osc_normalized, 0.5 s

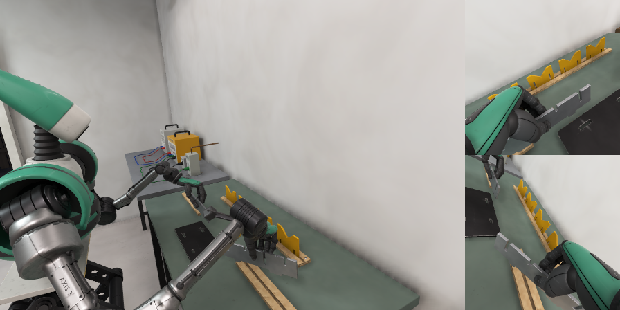R 505 -302 106, 1 13 -99, 72 69 10, 1, tips 16 38 124, 20 55 126, 5 53 125, -12 49 122, -28 51 109. L 485 147 83, 7 -35 -93, -98 15 -13, 1, tips 15 -38 124, 20 -55 126, 4 -52 125, -12 -49 122, -28 -51 109. Base. Camera 216 -847 548, 40 88 -25, 90 -43 -8

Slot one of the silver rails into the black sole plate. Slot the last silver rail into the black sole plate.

[-0.049, 0.119, 0.068, -0.004, -0.003, 0.561, 1.00, -0.007, 0.001, -0.001, 0.000, 0.000, 0.000, -0.001, 0.005, 0.008, 0.000, 0.000, 0.000, 0.000, 0.000, 0.000, -0.107, -0.673, -0.078, -0.007, -0.018, -0.017, 1.00, 0.000, 0.000, 0.000, 0.000, 0.000, 0.000, 0.000, 0.000, 0.000, 0.000, 0.000, 0.000, 0.000, 0.000, 0.000, 0.000, 0.000, 0.000]
